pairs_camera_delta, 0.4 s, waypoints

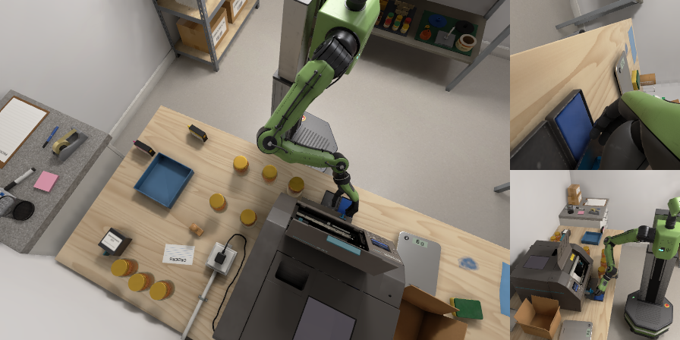R 367 160 1135, -28 80 53, 92 38 -9, 46, tips 15 16 125, 21 77 126, 5 77 126, -12 78 121. Base. Camera 1172, -2 -35 -94

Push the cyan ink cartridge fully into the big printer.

position x=-13 y=-9 z=+6 rotation rx=+0.8 ry=-1.1 rz=+0.4 thumb thumb_x=+0 thumb_y=-1 thumb_z=+0 index index_x=+0 index_y=+0 index_z=+0 middle middle_x=+0 middle_y=+0 middle_z=+0 ring ring_x=+0 ring_y=+0 ring_z=+0 | base forward=+0 left=+0 turn_left=+0.0
